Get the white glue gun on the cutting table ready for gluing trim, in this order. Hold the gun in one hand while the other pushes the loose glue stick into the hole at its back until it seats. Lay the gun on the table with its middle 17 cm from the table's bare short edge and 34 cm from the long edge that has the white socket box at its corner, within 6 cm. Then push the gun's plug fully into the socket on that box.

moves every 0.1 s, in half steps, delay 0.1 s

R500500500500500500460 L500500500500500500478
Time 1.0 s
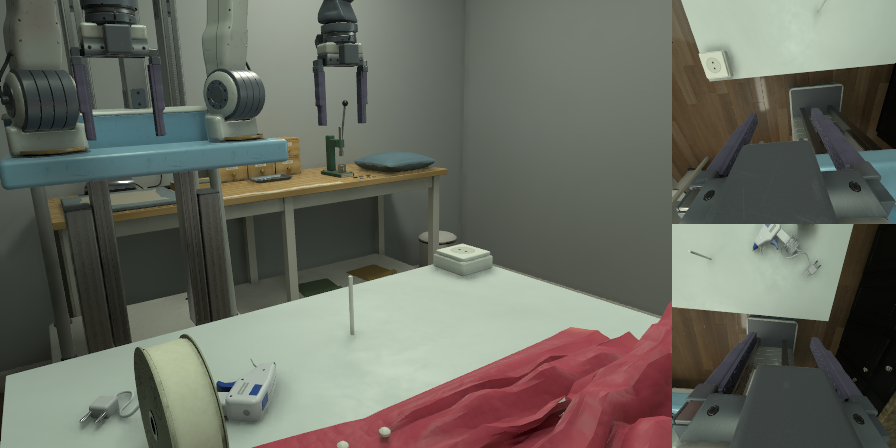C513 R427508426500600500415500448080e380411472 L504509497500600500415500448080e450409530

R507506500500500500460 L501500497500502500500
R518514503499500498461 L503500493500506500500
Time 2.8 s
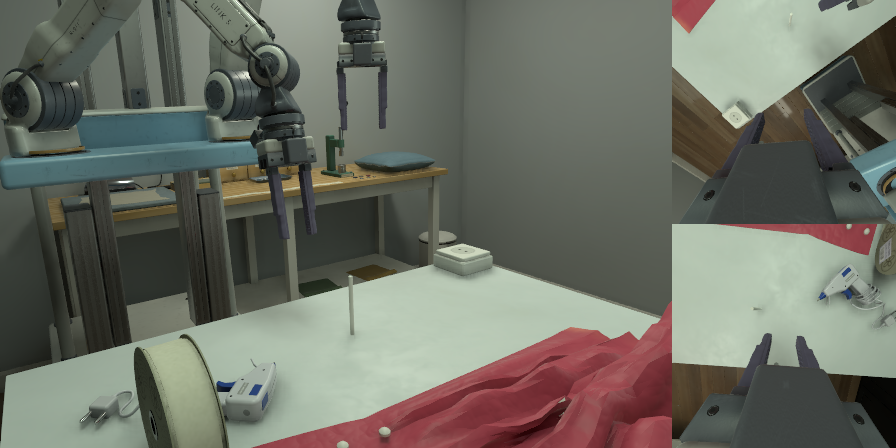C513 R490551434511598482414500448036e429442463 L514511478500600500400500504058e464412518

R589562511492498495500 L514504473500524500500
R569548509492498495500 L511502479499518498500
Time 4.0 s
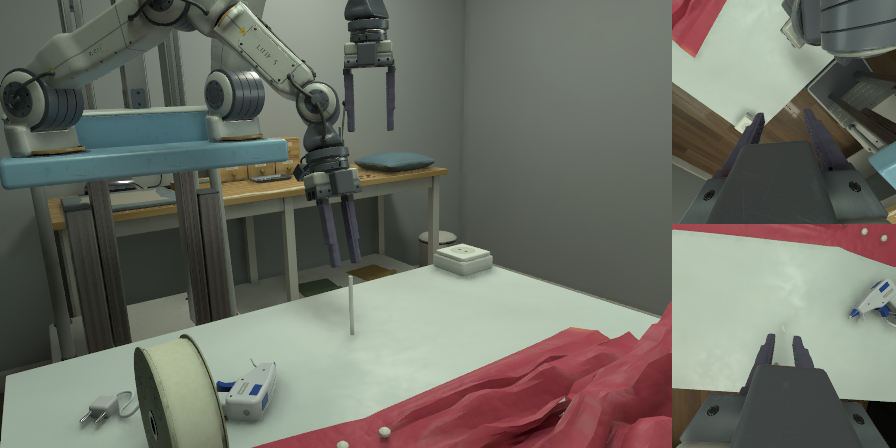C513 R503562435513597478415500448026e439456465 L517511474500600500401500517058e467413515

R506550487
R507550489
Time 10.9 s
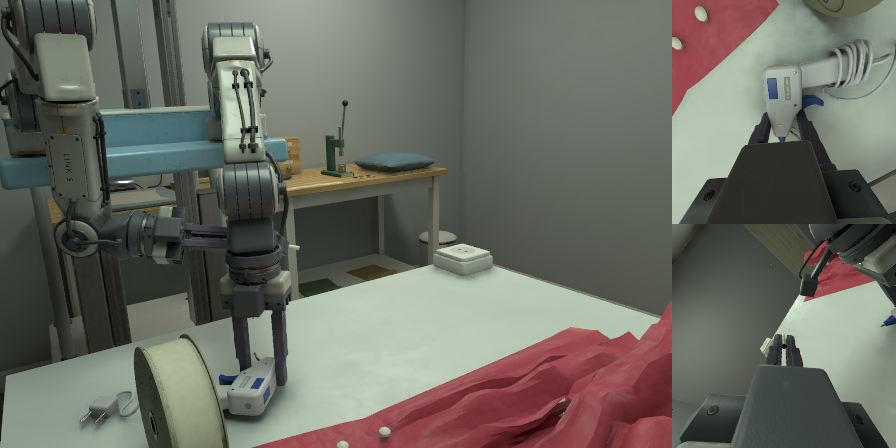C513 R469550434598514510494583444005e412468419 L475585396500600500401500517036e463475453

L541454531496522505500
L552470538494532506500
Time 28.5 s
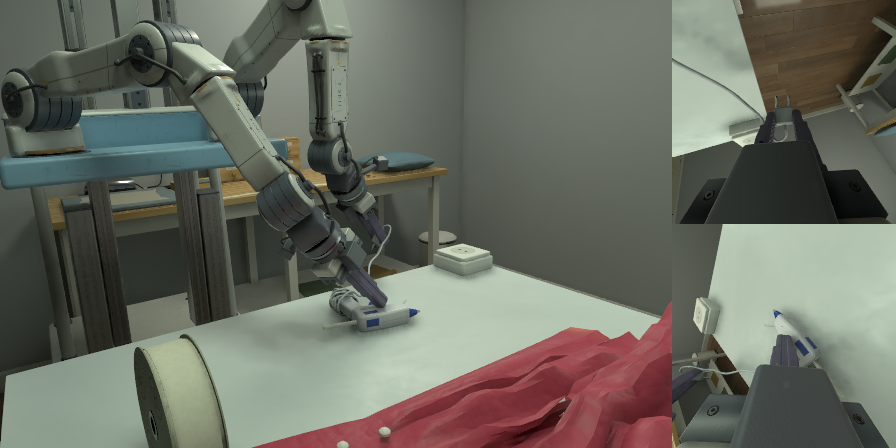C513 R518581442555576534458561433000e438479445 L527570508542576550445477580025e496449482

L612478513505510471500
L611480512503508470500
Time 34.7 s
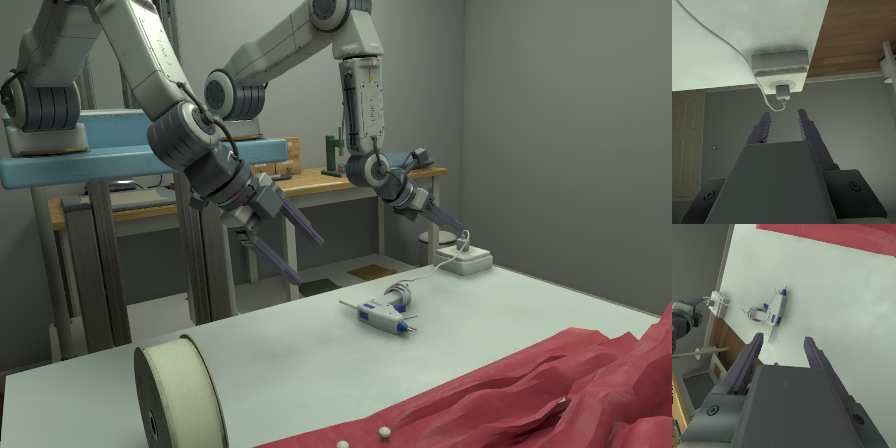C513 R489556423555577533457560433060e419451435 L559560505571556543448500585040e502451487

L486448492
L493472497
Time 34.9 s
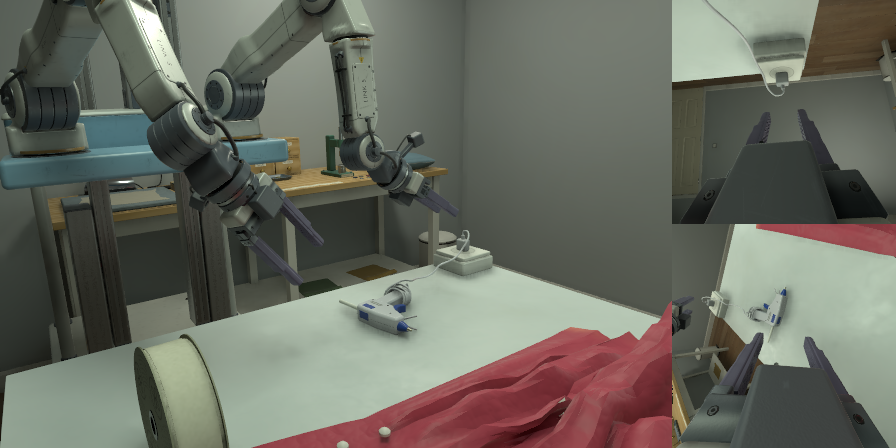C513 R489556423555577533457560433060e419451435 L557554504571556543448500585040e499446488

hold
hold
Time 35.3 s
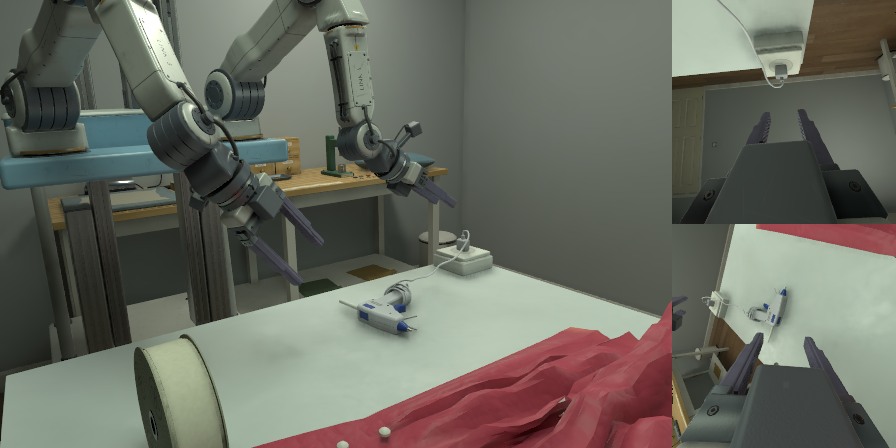C513 R489556423555577533457560433060e419451435 L557551504571556543448500585040e498445488

hold
hold
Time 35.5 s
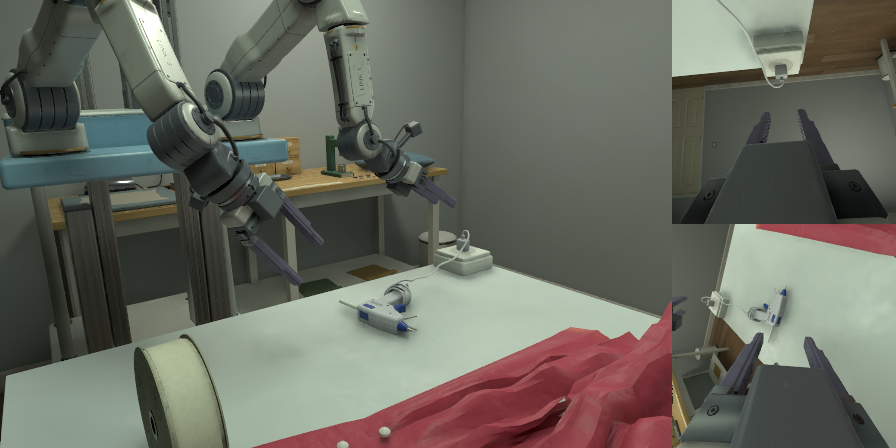C513 R489556423555577533457560433060e419451435 L557551504571556543448500585040e498445488

hold
hold
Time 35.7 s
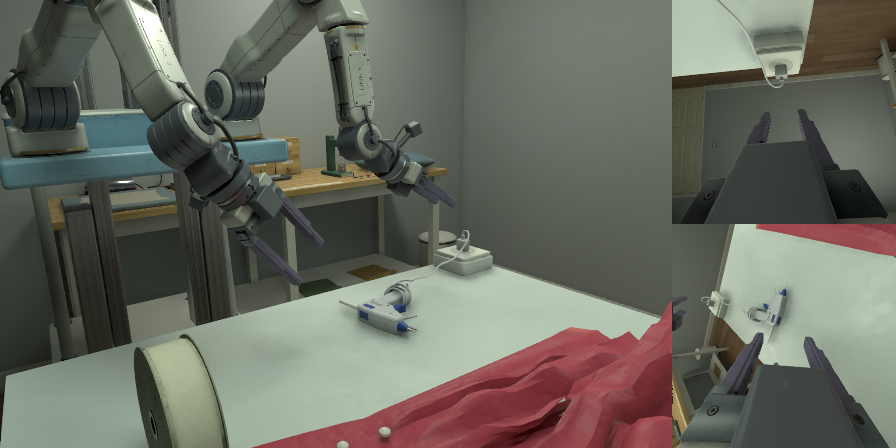C513 R489556423555577533457560433060e419451435 L557551504571556543448500585040e498445488

hold
hold
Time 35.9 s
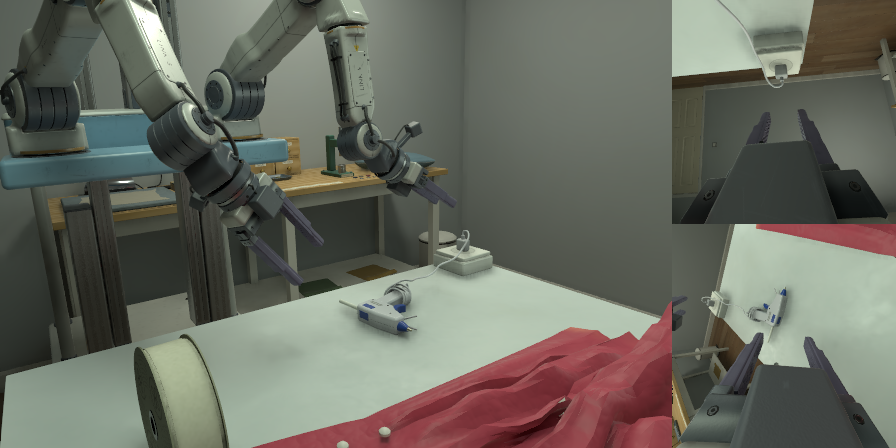C513 R489556423555577533457560433060e419451435 L557552504571556543448500585040e498445488

done
